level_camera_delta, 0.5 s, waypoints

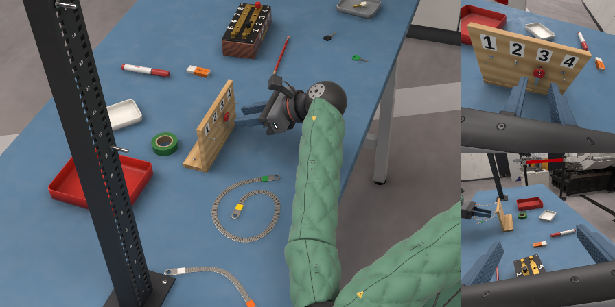R -27 898 1705, -58 24 -78, -82 -18 55, 110. L -49 1060 1224, -84 42 34, 38 0 93, 32. Camera 1152, -5 69 72, 100 8 0

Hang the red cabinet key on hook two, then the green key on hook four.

R499500500500500500500 L471512512500500500497
